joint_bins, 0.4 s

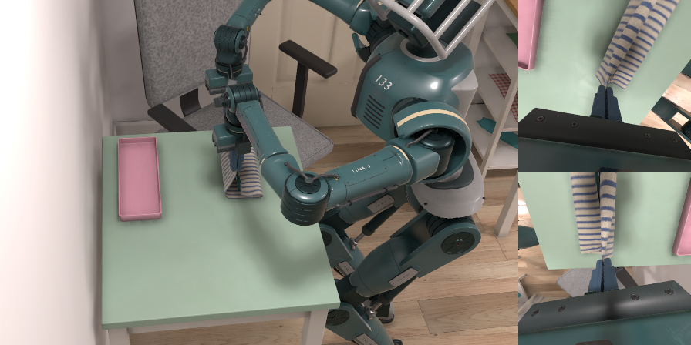R joints 106 35 -106 102 -76 78 -42, 452 -121 110, -1 7 -100, 96 27 0, 2. L joints 90 31 -85 103 -90 92 -2, 441 80 109, 3 -6 -100, -96 -27 -1, 2. Torso joints 295. Base. Camera 533 1356 1290, -8 -72 -68, -100 6 6

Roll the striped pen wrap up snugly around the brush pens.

136 151 131 191 122 126 169 0 128 137 132 185 132 130 177 0 128 128 128 128
